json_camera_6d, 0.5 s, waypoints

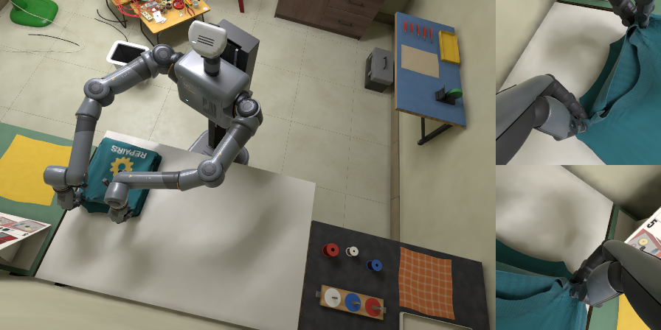R -721 150 1195, 4 5 100, -44 90 -3, 0, tips 16 38 124, 24 50 125, 6 51 126, -13 48 121. L -531 193 1202, 11 3 99, 58 -81 -4, 0, tips 16 -38 124, 24 -52 125, 6 -52 126, -13 -48 121. Base. Camera 1324, 13 -38 -92
{"right": {"position": [-0.721, 0.150, 1.195], "rotation": [0.898, 0.436, -0.056, -0.438, 0.898, -0.031], "gripper": 0.000, "thumb": [0.016, 0.038, 0.124], "index": [0.024, 0.050, 0.125], "middle": [0.006, 0.051, 0.126], "ring": [-0.013, 0.048, 0.121]}, "left": {"position": [-0.531, 0.193, 1.202], "rotation": [-0.807, -0.580, 0.111, 0.579, -0.814, -0.039], "gripper": 0.000, "thumb": [0.016, -0.038, 0.124], "index": [0.024, -0.052, 0.125], "middle": [0.006, -0.052, 0.126], "ring": [-0.013, -0.048, 0.121]}, "base": [0.000, 0.000, 0.000]}

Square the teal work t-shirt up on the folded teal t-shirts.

{"right": {"position": [-0.719, 0.154, 1.198], "rotation": [0.898, 0.437, -0.053, -0.439, 0.898, -0.031], "gripper": 0.000, "thumb": [0.023, 0.080, 0.100], "index": [0.022, 0.024, 0.111], "middle": [0.006, 0.037, 0.117], "ring": [-0.013, 0.048, 0.121]}, "left": {"position": [-0.536, 0.194, 1.205], "rotation": [-0.807, -0.580, 0.111, 0.579, -0.814, -0.040], "gripper": 0.000, "thumb": [0.023, -0.082, 0.099], "index": [0.022, -0.028, 0.111], "middle": [0.006, -0.035, 0.117], "ring": [-0.013, -0.049, 0.121]}, "base": [0.000, 0.000, 0.000]}
